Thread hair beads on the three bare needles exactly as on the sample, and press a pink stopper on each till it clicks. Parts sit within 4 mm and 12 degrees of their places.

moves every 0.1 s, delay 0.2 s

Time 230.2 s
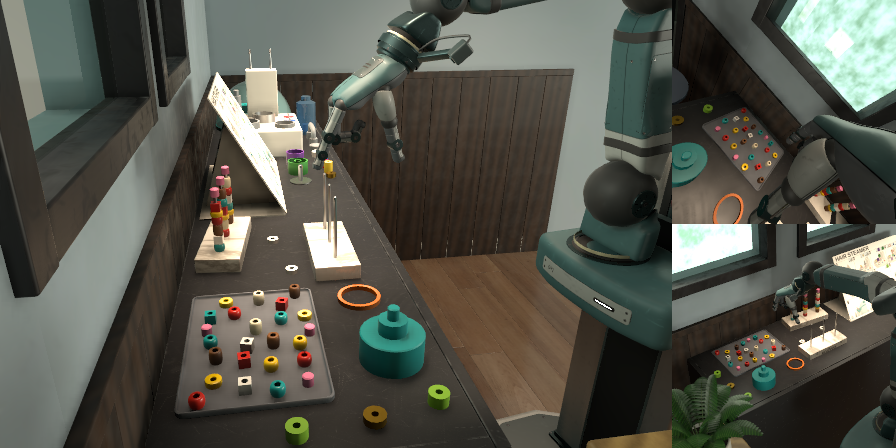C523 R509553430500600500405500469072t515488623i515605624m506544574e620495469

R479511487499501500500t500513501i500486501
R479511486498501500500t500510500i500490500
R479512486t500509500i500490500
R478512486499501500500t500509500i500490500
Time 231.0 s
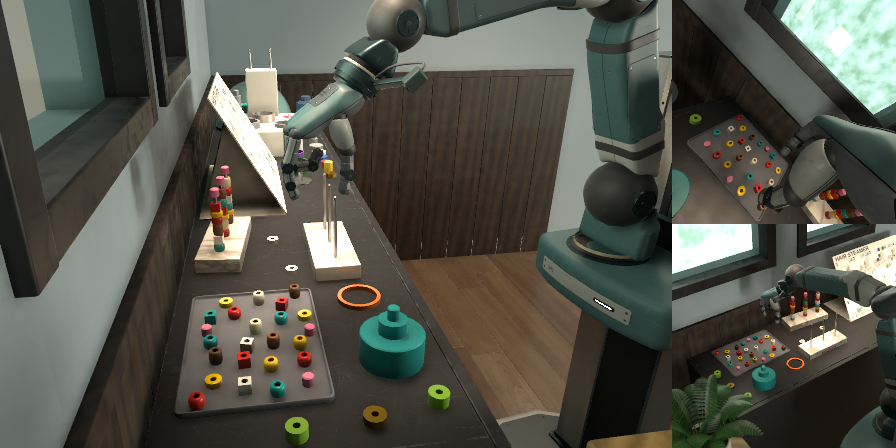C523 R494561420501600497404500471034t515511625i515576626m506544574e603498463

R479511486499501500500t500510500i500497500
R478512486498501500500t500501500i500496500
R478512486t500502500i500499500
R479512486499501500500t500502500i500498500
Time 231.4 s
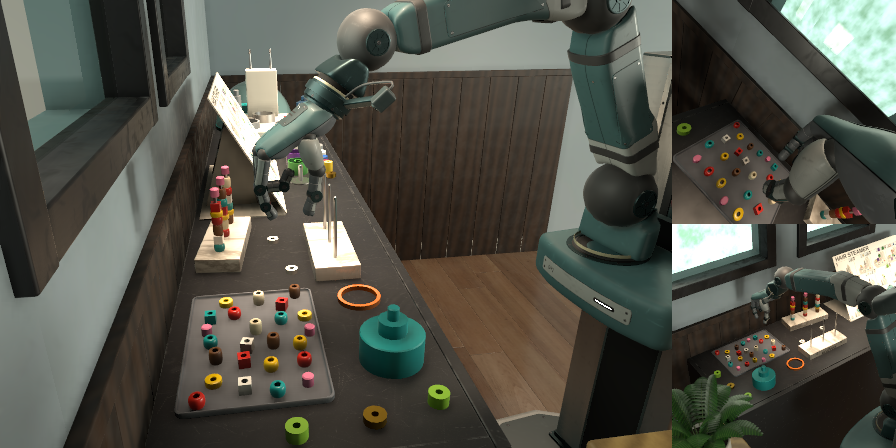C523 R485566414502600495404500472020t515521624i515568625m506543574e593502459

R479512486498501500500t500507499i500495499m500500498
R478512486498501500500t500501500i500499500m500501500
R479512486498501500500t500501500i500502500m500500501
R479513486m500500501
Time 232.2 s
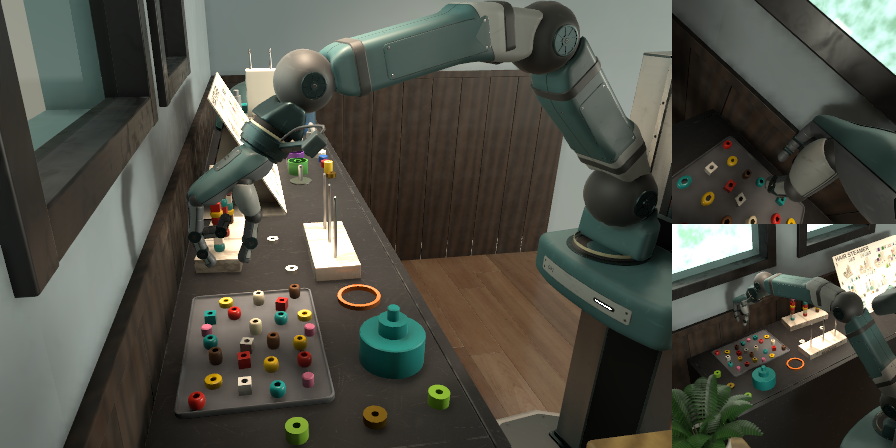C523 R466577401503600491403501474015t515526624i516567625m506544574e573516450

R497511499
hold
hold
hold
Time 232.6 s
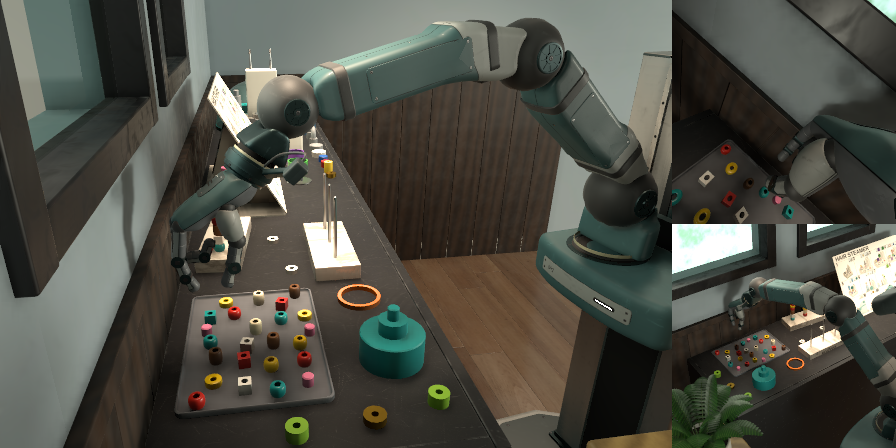C523 R462584399503599490403500475015t515526624i516567625m506544574e569520448

R500511498t500503500i500498500
R499523497t500507499i500494499m500500498
R498533496t500502500i500499500m500500499
R498537496t500499500m500500501
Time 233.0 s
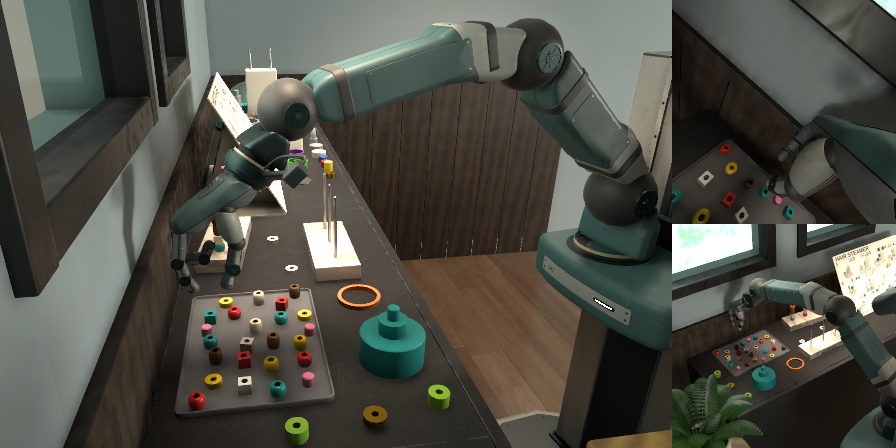C523 R462586399502599490403500475014t515527624i516567625m506544574e568521448

R499533497
R500523499m500500501
R500512500
Ri499500500
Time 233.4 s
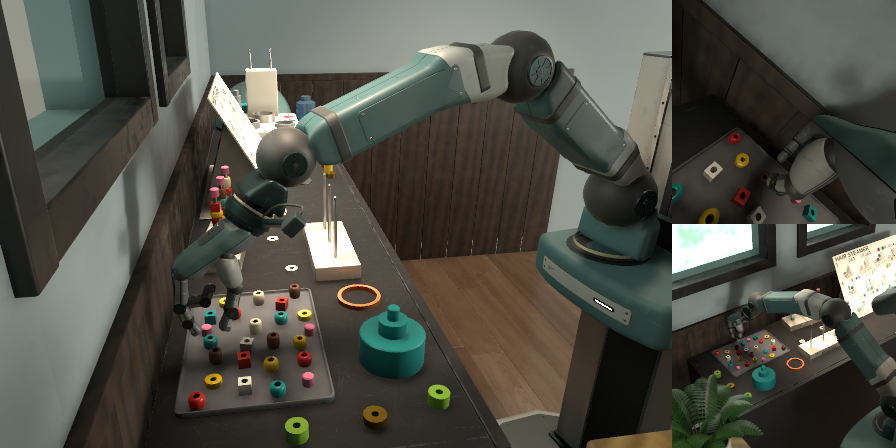C523 R461600397503599490403500475011t515529624i516565625m506544574e565525446

hold
hold
R501506501
R501513501
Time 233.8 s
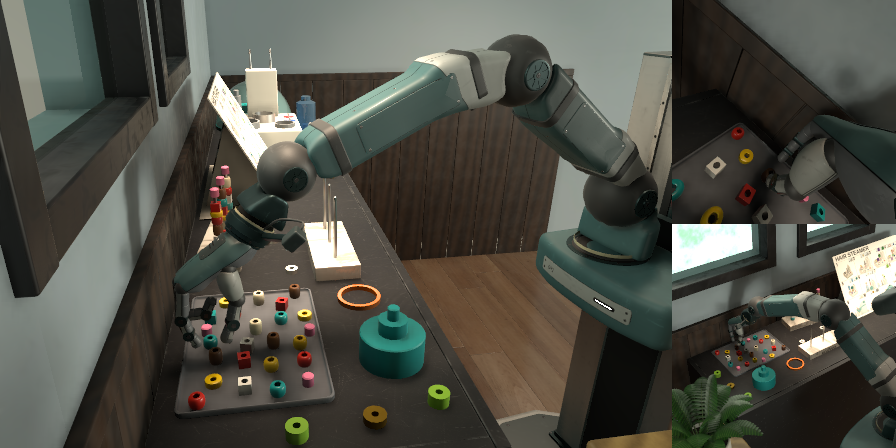C523 R461603397503599490403500475012t515528624i515566625m506544574e564525445

R501514500
R500511500
R500506500
hold
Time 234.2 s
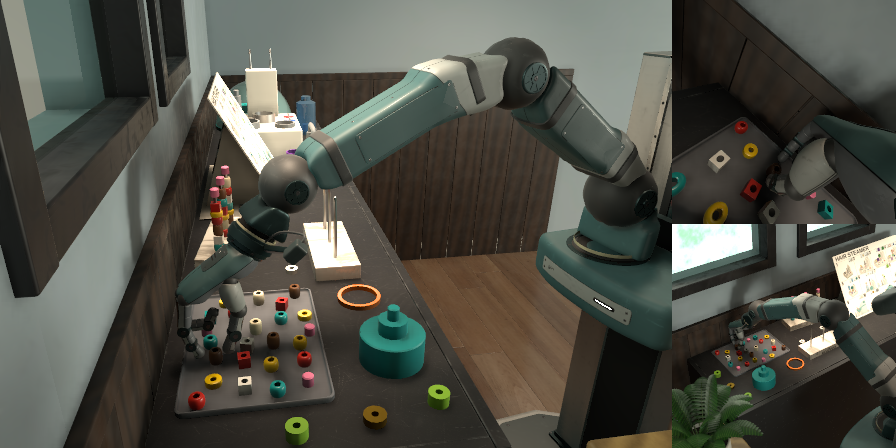C523 R461608397503599490403500475012t515528624i515566625m506544574e564526445

hold
Rt500504500i501496500
hold
Rt500504500i500496500
Rt500503500i500496500
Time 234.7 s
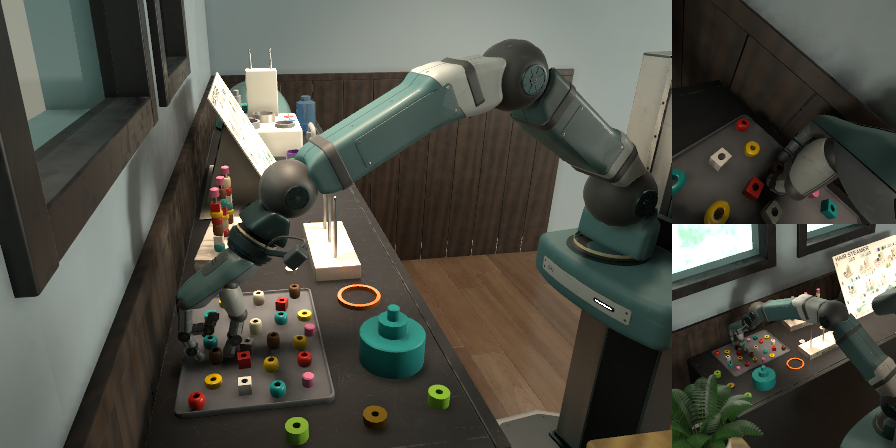C523 R461609397503599490403500475011t515529624i515565625m506544574e563527445

Rt500503500i500496500
Rt500501499i500498499
Rt500505498i501495498m500500498
Rt501509497i502491497m500500497
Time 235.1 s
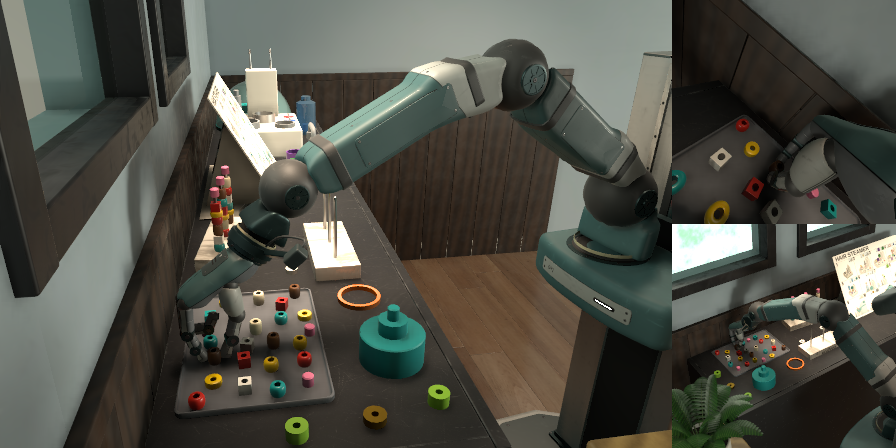C523 R461609397503599490403500475006t515532624i516561626m506544574e563527445

R500498500m500500497
R501489501t501509498m500500497
R502479503m500500497
R508473514500501500500m500500497
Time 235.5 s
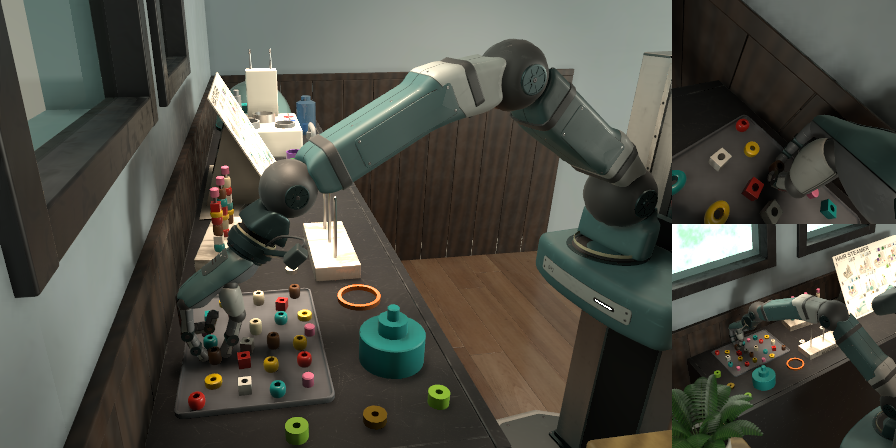C523 R461609397503599490403500475004t515533624i516560625m506544572e563527445

R515471526500503500500m500500497
R521471535500504500500
R524472538500505500500m500500497
R524473541500505499500
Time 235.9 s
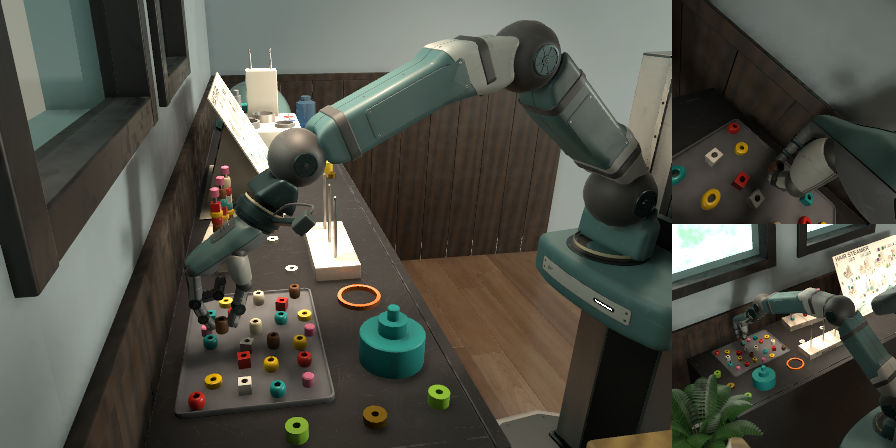C523 R464598403502599490403500477004t515533624i517560625m506544568e569519449

R525473542500505499500m500500497
R524473542500506499500
R524473542500506499500
R525474542501506499500m500501498
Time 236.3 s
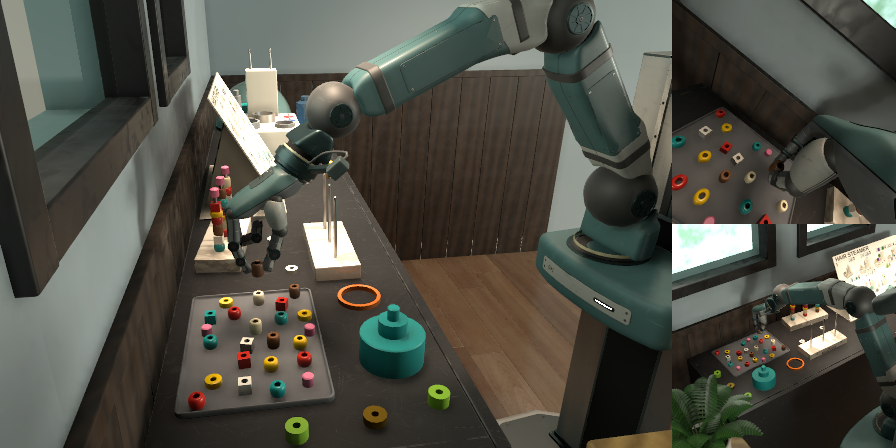C523 R475586420501599489401499485004t515533624i517560625m506544565e583507458

R525476543501507499500
R526480545500508499500
R526484547500508499500
R526489547501509500500
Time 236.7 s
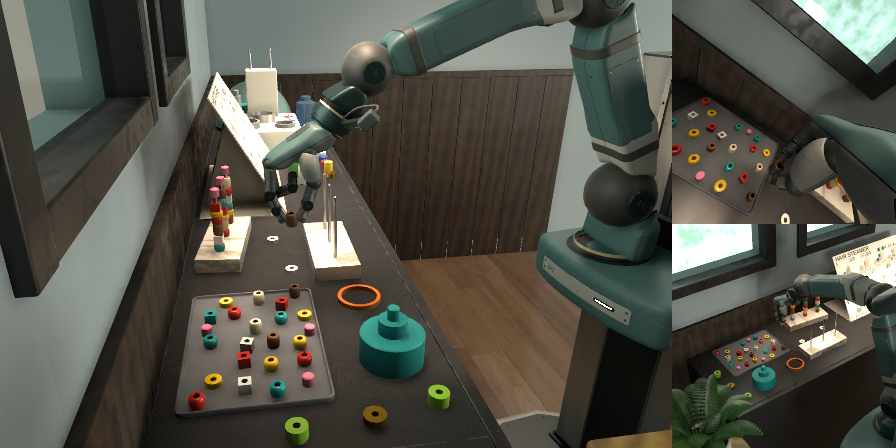C523 R486575438500599489400499494005t515533624i517560625m507545563e598499465

R525495544500508500500
R519502534500507499500
R512507523500504499500
R505507512501502499500
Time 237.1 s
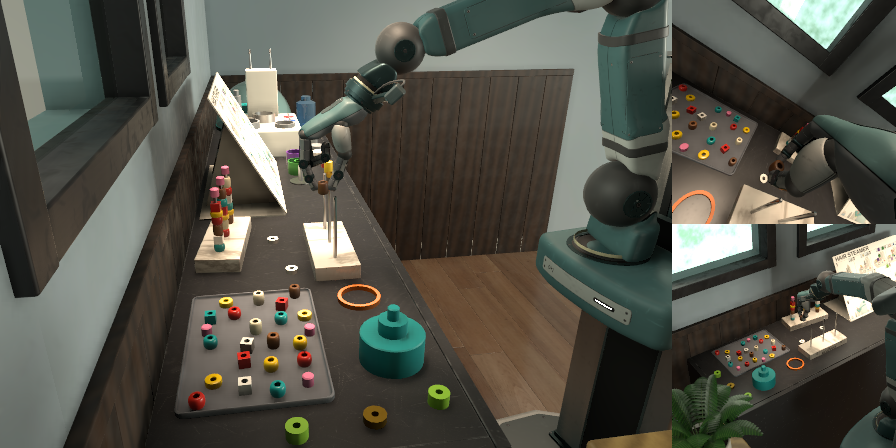C523 R498570457498599489400499507005t515533624i517560625m507545562e613496470

hold
R499500502
hold
hold
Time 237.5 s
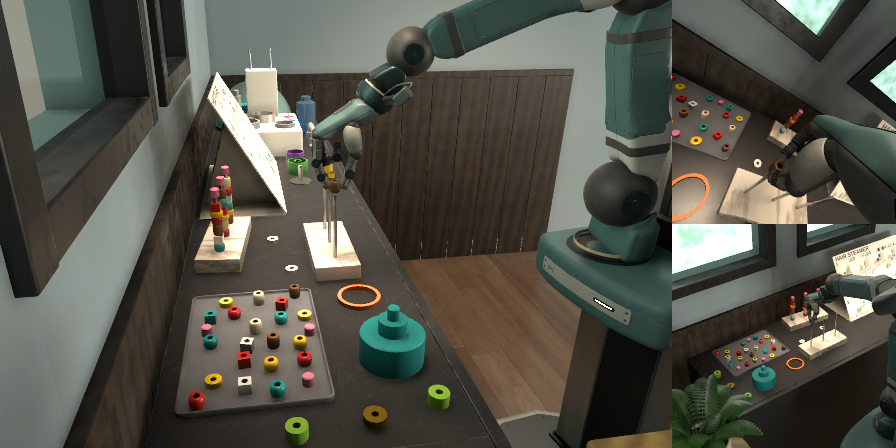C523 R501572462499599490401500511005t515533624i517560625m507545562e615495470

hold
R501503501t502509497i500492497
R501506501
R501507501
R501509500
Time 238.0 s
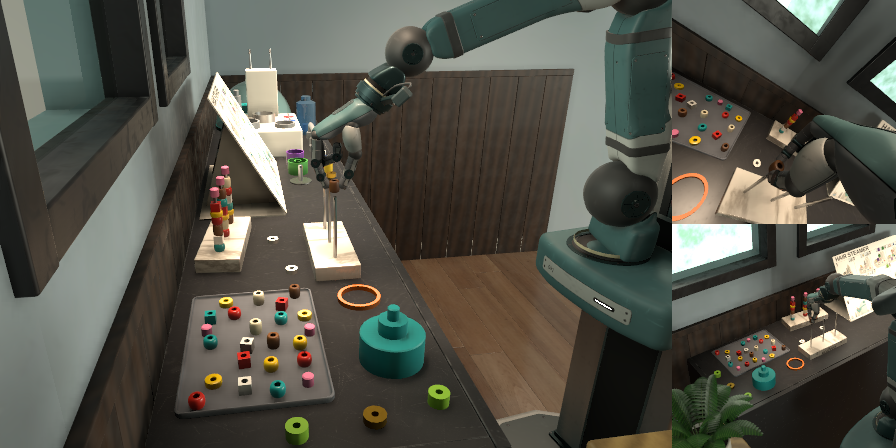C523 R501572463499599490401500511005t516533624i516560625m507545562e615495470

R500514500
R500518500
R500523500
R500526500
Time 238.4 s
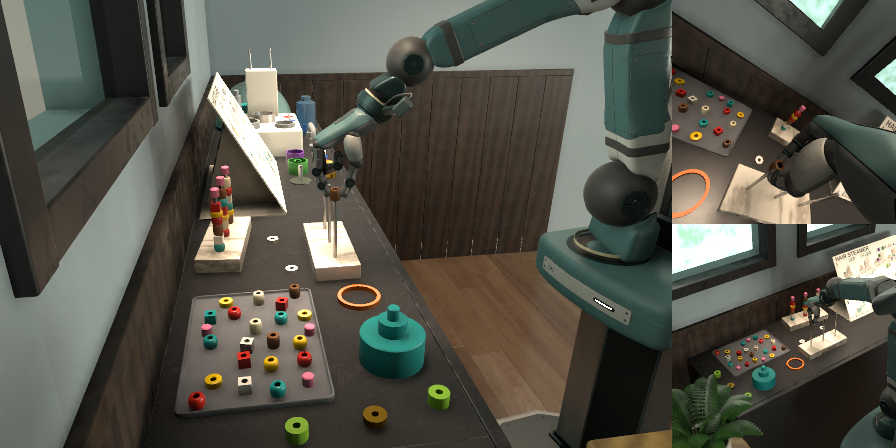C523 R501577463499599490401500511004t516534624i516560625m507545562e614495470

R500527500
R500527500
R500525500
R500521500t500506498i501493498
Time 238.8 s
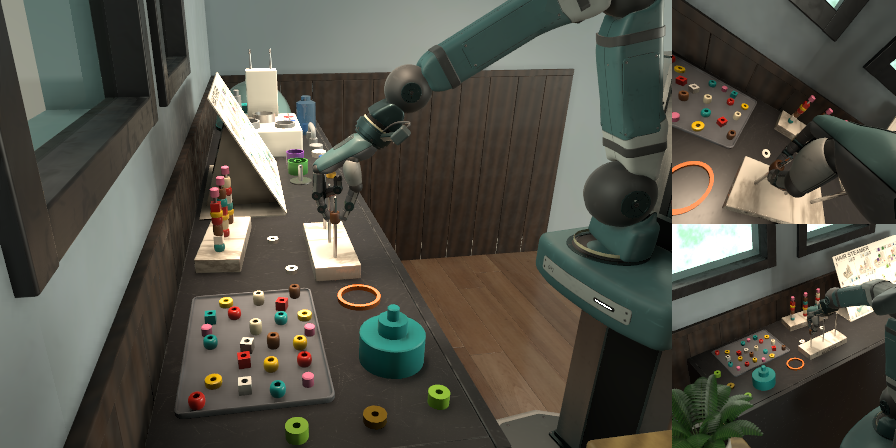C523 R501588463499599490401500511004t516534624i516560625m507545562e610496470

R500512500t500502500i500498500
Rt500499500i500501500
Rt500497500i500503500
Rt500496500i500504500
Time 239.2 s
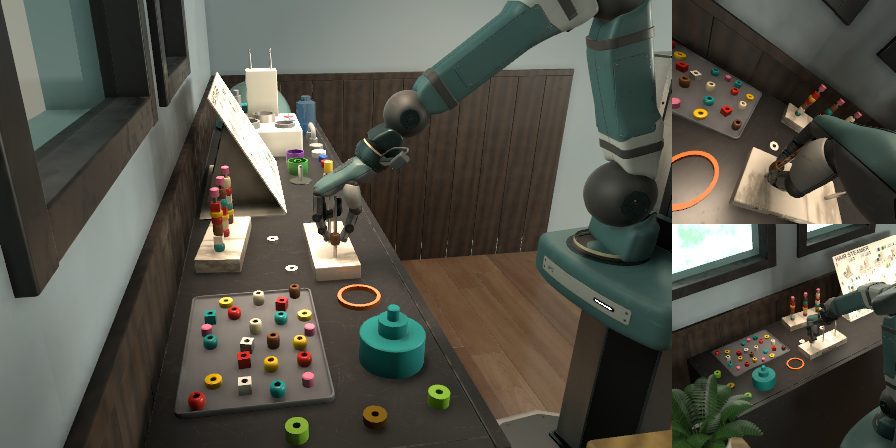C523 R501597463499599490401500511005t516533624i515561625m507545562e605497470

hold
Rt500497500i500503500m500499504
Rm500498507
Rt500498500i500502500m500499509
